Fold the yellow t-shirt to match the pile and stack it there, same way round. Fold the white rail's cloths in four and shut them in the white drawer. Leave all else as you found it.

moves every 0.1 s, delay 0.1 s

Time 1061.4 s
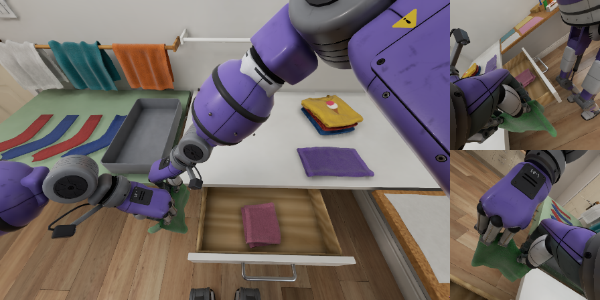C552 R460615301500600500400500500002t518534625i522551626m507551625r488547622e530509299 L458615280499600500400499501002t513463624i522445625m506446626r488452622e377544242 E500552

R496519498e494516502 L495519498
R498518499e496516502 L498518498
R499516500e498515502 L499516499
R500516500 L500516499
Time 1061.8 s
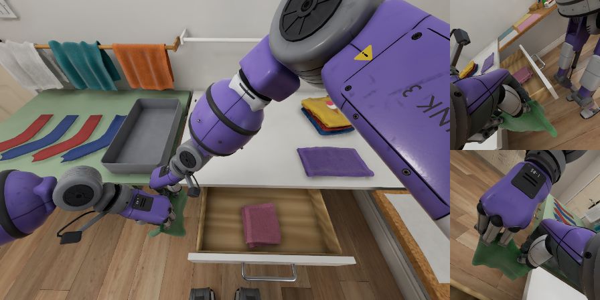C552 R459623301500600500400500500002t518534625i522551626m507551625r488547622e528516300 L457622279499600500400499501002t513463624i522445625m506446626r488452622e378547242 E500552

R501514500 L500514499
R501513500 L500514499
R501513500 L500514499
R501513500 L501513499
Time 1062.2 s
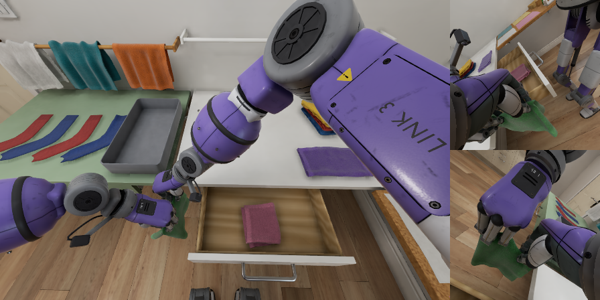C552 R459629300500600500400500500002t518534625i522551626m507551625r488547622e527521300 L457628279499600500400499501002t513463624i522445625m506446626r488452622e379549243 E500552

R501512500 L501512499
R501511500 L501511500
R501510501 L501510499
R501506501 L501506499
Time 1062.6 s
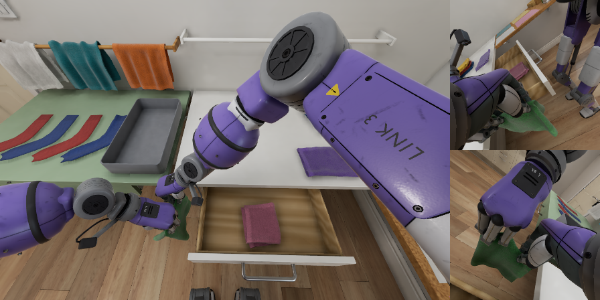C552 R459634300500600500400500500002t518534625i522551626m507551625r488547622e527526301 L457633279499600500400499501002t513463624i522445625m506446626r488452622e380552244 E500552

hold
hold
L500500500
hold
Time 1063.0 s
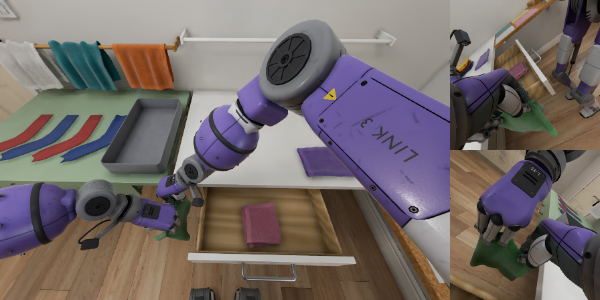C552 R459634300500600500400500500002t518534625i522551626m507551625r488547622e527527301 L457634279499600500400499501002t513463624i522445625m506446626r488452622e380552244 E500552

hold
hold
hold
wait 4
R503501501 L503502500
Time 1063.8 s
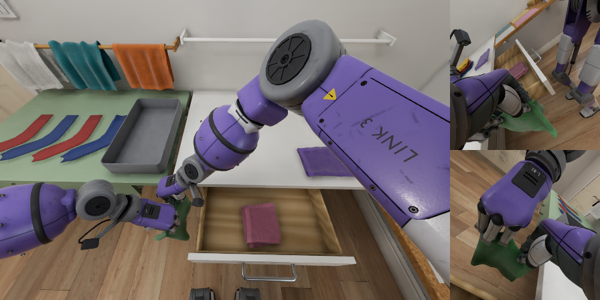C552 R459634300500600500400500500002t518534625i522551626m507551625r488547622e527527301 L457634279499600500400499501002t513463624i522445625m506446626r488452622e380552244 E500552

R505504501 L505505500
R506505500e507506502 L506506500500500499500e503504506
R506505500e508506502 L506506500
R508506501e508506502 L507506500
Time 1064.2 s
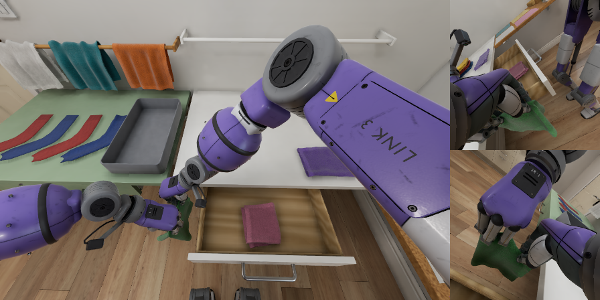C552 R462636300500600500400500500002t518534625i522551626m507551625r488547622e529529301 L460636279500600500400500501002t513463624i522445625m506446626r488452622e381554246 E500552

R508506501e508506502 L508506500
R509506500e509506502 L509507500
R509505500e510505502 L510506500
R510505501e512505502 L511505500
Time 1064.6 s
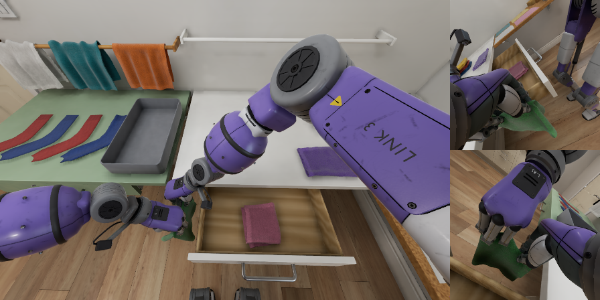C552 R465639300500600500400500500002t518534625i522551626m507551625r488547622e533531302 L463638279500600500400500501002t513463624i522445625m506446626r488452622e383557247 E500552

R511504501500501501500 L511505501
R513503501500501502500 L512504501500500501500
R514503500500500503500 L513504500500499503500
R514503500500499503500 L514503500500499503500
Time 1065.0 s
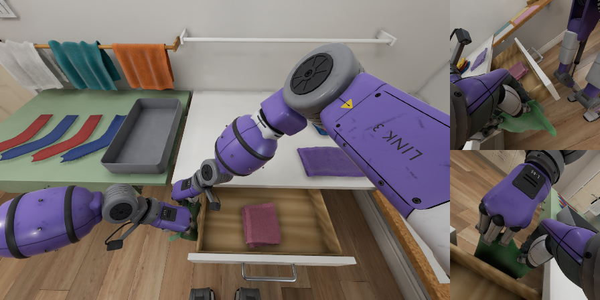C552 R471640300497600500400497501002t518534625i522551626m507551625r488547622e540534303 L469641279498600500400498500002t513463624i522445625m506446626r488452622e386562250 E500552

R515502500500500503500 L515502500500500503500
R516502501500500504500 L516502500500500504500
R516502501500500504500m498488493 L516502500500500504500
R517503500500500504500 L517503500500500504500
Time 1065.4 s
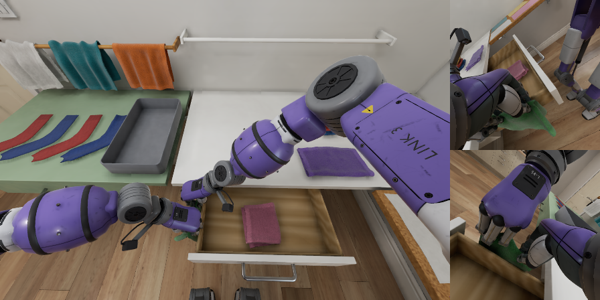C552 R477641300492600500400492501002t518534625i522551626m508551625r488547622e551539303 L475642279492600500400492501002t513463624i522445625m506447626r488453622e390567253 E500552

R517503500500500504500 L517503500500499504500
R517504500500500505500 L516503499500499505500
R518504500500500506500 L517504499500500506500
R518505500500500507500 L518505499500500507500
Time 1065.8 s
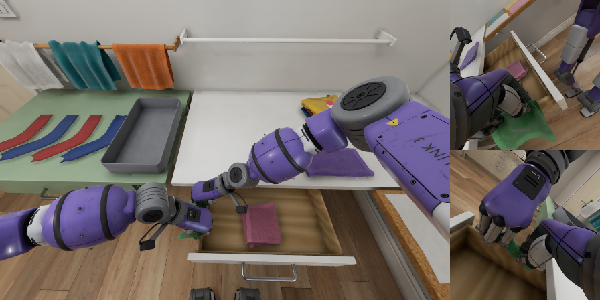C552 R483643300484599500401484501002t519534624i522552626m508551626r488547622e566546300 L482643279485599500401485500002t513463624i522445625m506447626r488453622e397573258 E500552

R518507500500500507500 L517506500500500507500
R516508500500500507500 L516508499500500507500
R515509501500500506500 L514509499500500507500
R514511501500500505500 L512511499500500506500
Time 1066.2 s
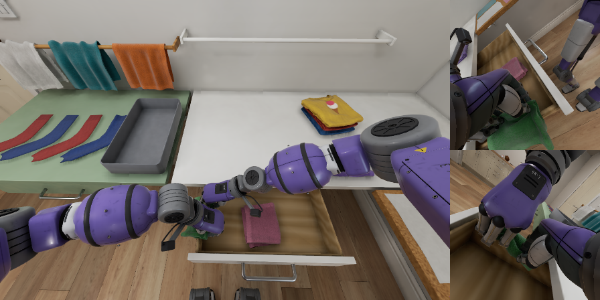C552 R488645300475597500403475501002t519535624i522552626m508551626r488547622e580558290 L487645278476597500403476501002t513463624i522445625m506447626r488453622e406579262 E500552

R512513501501500505500i496473486 L510513500500500505500
R511514501501500505500 L509514500500500505500
R511515501500500505500 L509515500500500505500
R510515501500500505500 L510514499500500505500
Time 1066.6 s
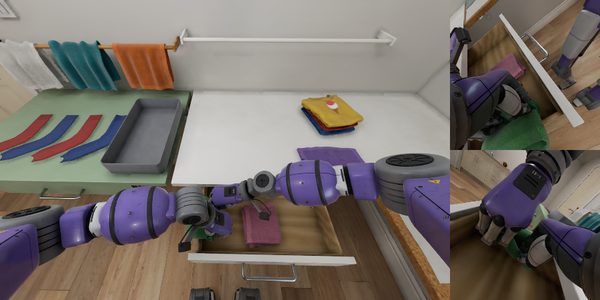C552 R493652300467594500406467500002t519535624i522552626m509552626r488547622e586570279 L492652279467595500405467501002t513463624i522446625m506447626r488453622e413584265 E500552

R510514500500500504500 L509514499500500504500
R510513500500500503500 L509513499500500503500i497522490
R510511500 L509512500
R510511500 L510511499500500501500
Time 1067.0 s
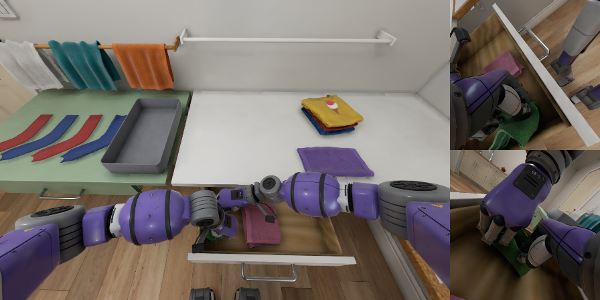C552 R497657300464593500407464500002t519536624i522553626m509552626r488547622e588577272 L496657279464593500407464501002t513463624i522446625m506447626r488453622e420587265 E500552

R510510501501500501500 L510511499i497521489
R509509500 L509509499500500501500
R510507500 L509507500r501505497
R510505501 L510505500
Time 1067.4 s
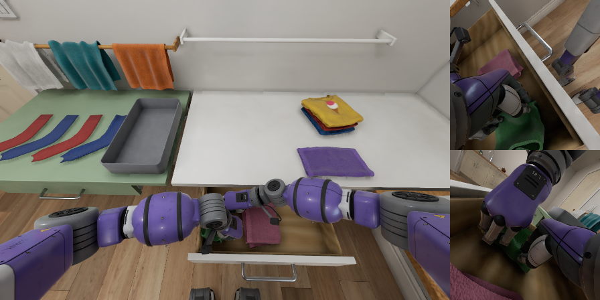C552 R501660300463593501407463500002t519536624i522553626m509552626r488547622e588579269 L500660279463593500407463501002t513463624i522447625m506447626r488453622e425589266 E500552

R510504501 L510505500
R510503500 L510504499
R510503500 L509503499e509500503
R510503500 L509502499
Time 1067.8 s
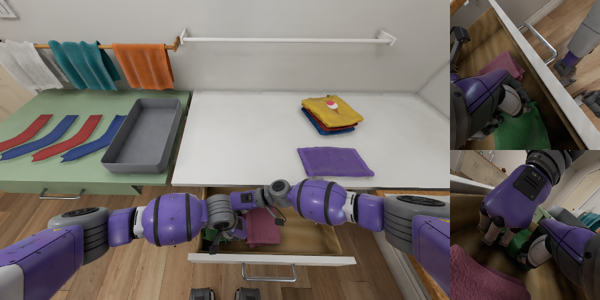C552 R505662300463593501407463500002t519536624i522553626m509552626r488547622e590580267 L504662278463593500407463501002t513463624i522447625m506447626r488453621e429591267 E500552

R509502501 L509502500
R508502500 L509502499
R507501500 L507501500
R505500500 L504500500
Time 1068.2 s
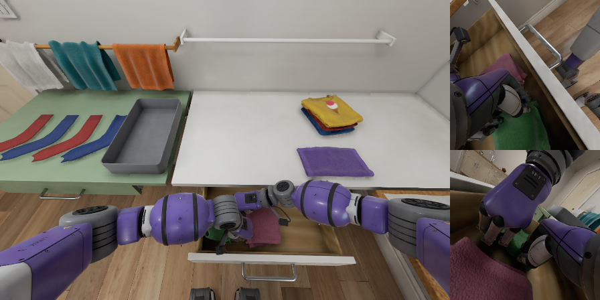C552 R508662300463593501407463500002t519536624i522553626m509552626r488547622e591580266 L507663279463593500407463501002t513463624i522446625m506447626r488453621e432591267 E500552

hold
hold
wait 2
R501500501500500499500 L501500500500500499500
R501500501500500497500t501532484i497478489m496490494r500504500 L501500500500499497500t506467484i497516492m499510494r500500499
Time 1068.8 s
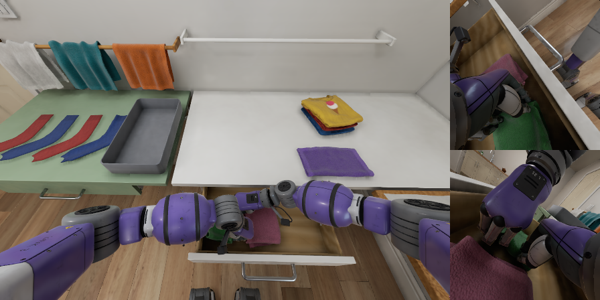C552 R509662300463593501407463500002t519536624i522553626m509552626r488547622e592579266 L508662279463593500407463501002t513463624i522446625m506447626r488453621e433591267 E500552

R501499501500500496500t498513495i499498498m496502498r499511501 L501499500500499496500t504487494i498501497m498497497r499489501
R501499501500500496500t497492500i499513499m497516500r499520500 L501499499500500496500t503508500i500488500m498485500r499476502
R501499501499500496500t497487501i499517499m500514500r500522501 L501499500500500496500t503515501i502486500m499488500r500482501
R500499500499500496500t497485501i500516498m500516500r501513499 L501499500500500496500t502517501i502487500m499487500r501491499
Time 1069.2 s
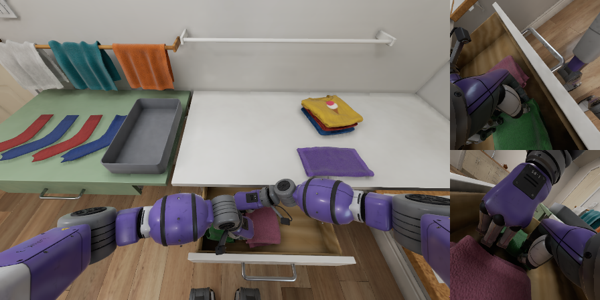C552 R510662300468595501405468500012t517533624i521560626m504561625r487562622e592576268 L509662278468595500405468501013t514465624i520438625m504437625r487436623e430591266 E500552

R500498500500500496500t499491500i500509499m500507499 L501499500500500496500t500510500i501493500m500494499r501496498
R500498500500500496500t500498500i500502500m500503500 L501499500500500496500t500502500i501499500m500497500r500497499
R500498500500500496500i500498501 L501498500500500496500
R500498500500500497500t500501500 L501498500500500496500
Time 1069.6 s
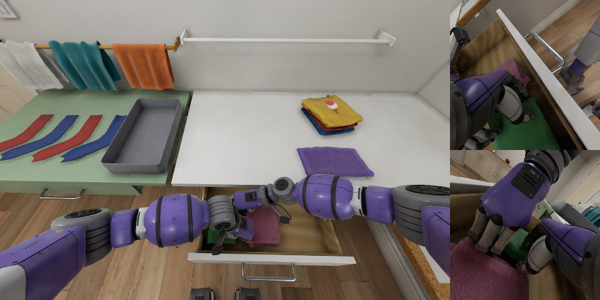C552 R510662300474596500404474500034t515522624i521572625m504571625r488571621e592573272 L509662278474597500403474500034t515478624i521429625m504429625r487430621e428591265 E500552

R500498500500500497500 L501498500500500496500
R500498500500500496500 L500498500500500496500
R500498500500500496500 L500498501500500497500
R500498500500500496500 L500498501500500497500
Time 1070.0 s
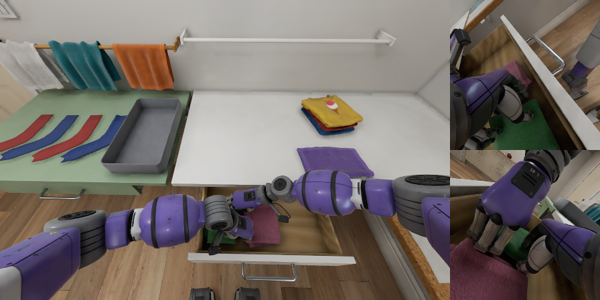C552 R511661300480598501402480500032t515523624i521570626m504570625r488571621e592570275 L510661279480598500402480500033t515477625i521429625m504429625r487429621e426591264 E500552

R500498500500500496500 L501498500500500496500
R500497500500500497500 L501498499500500496500
R500498499499500498500
hold
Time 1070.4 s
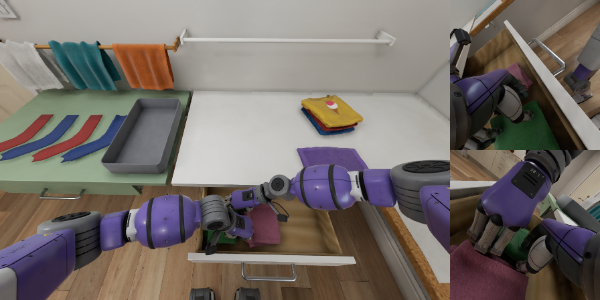C552 R511660300484599501401484501032t515523624i521570626m504570625r488571621e591566279 L510660278484599500401484500033t515477625i521429625m504429625r487429621e424591264 E500552

hold
R500500501
R500499501 L499499500
R499495501500500499500 L499495500500500499500
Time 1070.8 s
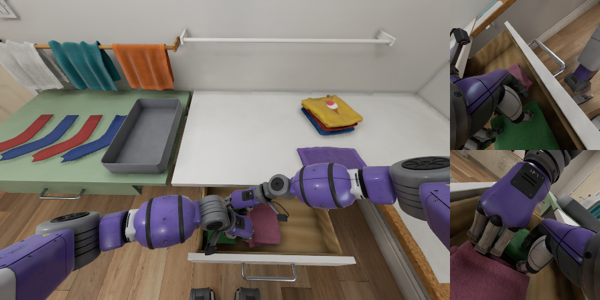C552 R511660300484599500401484501032t515523624i521570626m504570625r488571621e591565279 L510660278484599500401484500033t515477625i521429625m504429625r487429621e424591264 E500552

R499490501501500498500 L500490500500500497500
R499487500500500497500 L500487500500500497500
R500486501500500497500 L500485500500500497500
R499484502500500497500 L500484500500500497500
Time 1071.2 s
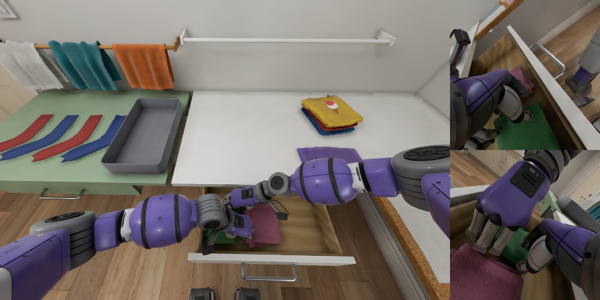C552 R511656301488599500401488501032t515523624i521570626m504570625r488571621e590558285 L510656278488599500401488500033t515477625i521429625m504429625r487429621e421589264 E500552

R499483501500500497500 L500484500500500496500
R499482501500499497500 L500483500500500496500
R500481502499499497500 L500481500500500497500
R501479502499500497500 L501479500500500498500
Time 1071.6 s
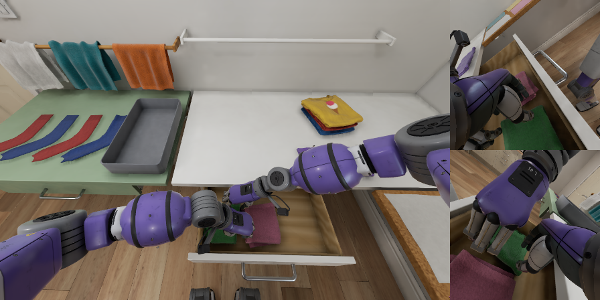C552 R511647301493600500400493500032t515523624i521570626m504570625r488571621e587547291 L510647278494600500400494500033t515477625i521429625m504429625r487429621e418587264 E500552

R503478502500500497500 L503478501499500498500
R504476502500500497500 L504476502499500498500
R505475502 L506475503500500498500
R506475502500500498500 L507476503500500498500
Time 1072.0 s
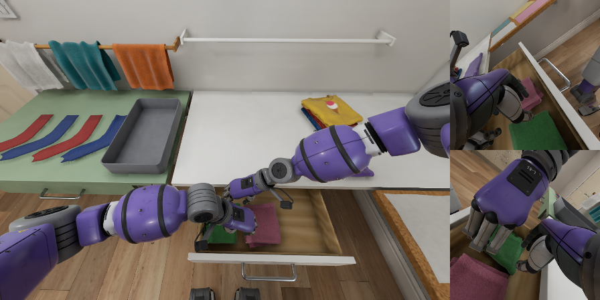C552 R513637302496600500400496501032t515523624i521570626m504570625r488571621e586534294 L512637279497600500400497500033t515477625i521429625m504429625r487429621e417585266 E500552

R508476503500500498500 L508476503500500497500
R508480504499500498500 L508480505
R508484505499500498500 L508484506500500498500
R509486509e510491494 L510486509
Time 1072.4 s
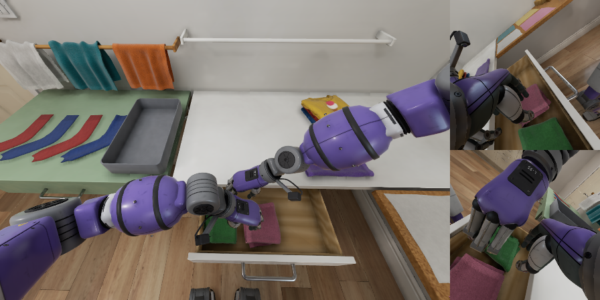C552 R516629304499600500400499501032t515523624i521570626m504570625r488571621e587524293 L515629281499600500400499500033t515477625i521429625m504429625r487429621e419584270 E500552

R511488512e515498491 L511488512
R513489517e518502489 L513489517
R514489521e515504490 L514490521
R514492524e513506491 L514491524
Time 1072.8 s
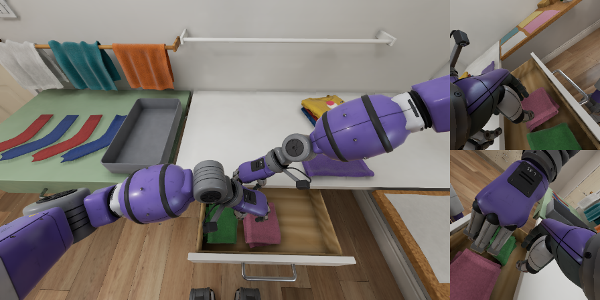C552 R522623310500600500400500501032t515523624i521570626m504570625r488571621e593524289 L521624288500600500400500500033t515477625i521429625m504429625r487429621e424582275 E500552

R515492526e510507493 L514491526
R515494526e507508495 L514494526
R515494527e504507497 L514495526
R514496527e502508499 L514495527
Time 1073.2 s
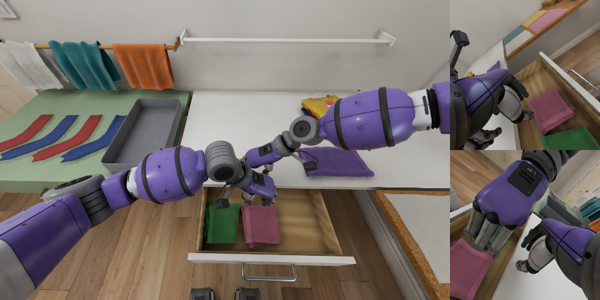C552 R528620322499600500400499501032t515523624i521570626m504570625r488571621e597527287 L527621299500600499400500500033t515477625i521429625m504429625r487429621e432579281 E500552

R513498524e500508500 L513497525
R513500523e498508501 L512499524
R512499523e496508503 L512500522
R511502520500500499500 L511503520
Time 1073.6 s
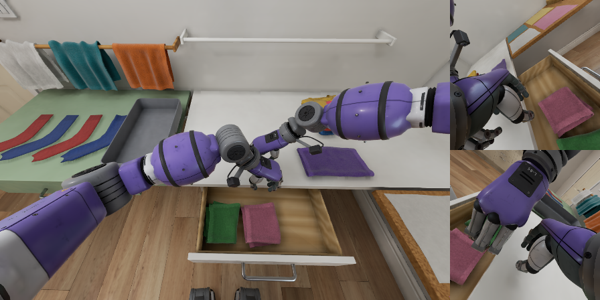C552 R533620332499600500400499500032t515523624i521570626m504570625r488571621e596531287 L532620309500600499400500500033t515477625i521429625m504429625r487429621e440577286 E500552

R510502520 L510502520
R510502520 L510501520
R510504519 L509503519
R509504518 L509503519
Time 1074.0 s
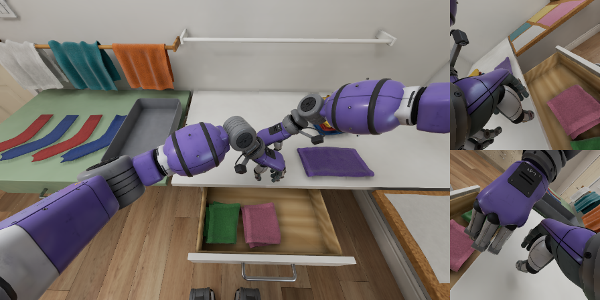C552 R537620339500600500400500501032t515523624i521570626m504570625r488571621e593534289 L536621316500600499400500500033t515477625i521429625m504429625r487429621e446575288 E500552

R508504518 L508504518
R508504517 L508504516
R507504515 L507505515
R507505514 L507504514
